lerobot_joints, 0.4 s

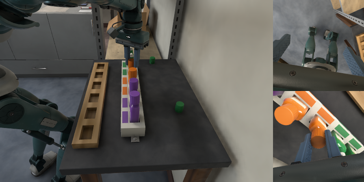R joints 51 110 -63 125 -86 74 14, 270 -461 122, 1 0 -100, -6 100 0, 26. L joints 151 25 -120 86 -37 97 -130, 398 123 439, 0 0 -100, 0 -100 0, 110. Torso joints 371. Base. Camera -197 -791 420, 67 44 -60, 56 -83 3
{"right_j1.pos": 51.2, "right_j2.pos": 110.0, "right_j3.pos": -63.4, "right_j4.pos": 124.6, "right_j5.pos": -85.8, "right_j6.pos": 74.2, "right_j7.pos": 14.0, "right_grip.pos": 24, "left_j1.pos": 151.0, "left_j2.pos": 24.7, "left_j3.pos": -119.8, "left_j4.pos": 86.4, "left_j5.pos": -37.4, "left_j6.pos": 97.1, "left_j7.pos": -129.8, "left_grip.pos": 100, "t1.pos": 371.2, "forward.pos": 0.0, "left.pos": 0.0, "turn_left.pos": 0.0}

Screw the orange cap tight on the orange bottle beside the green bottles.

{"right_j1.pos": 51.3, "right_j2.pos": 109.9, "right_j3.pos": -63.6, "right_j4.pos": 124.5, "right_j5.pos": -85.5, "right_j6.pos": 74.3, "right_j7.pos": 64.4, "right_grip.pos": 17, "left_j1.pos": 151.0, "left_j2.pos": 24.8, "left_j3.pos": -119.8, "left_j4.pos": 86.6, "left_j5.pos": -37.5, "left_j6.pos": 97.0, "left_j7.pos": -129.8, "left_grip.pos": 100, "t1.pos": 371.7, "forward.pos": 0.0, "left.pos": 0.0, "turn_left.pos": 0.0}
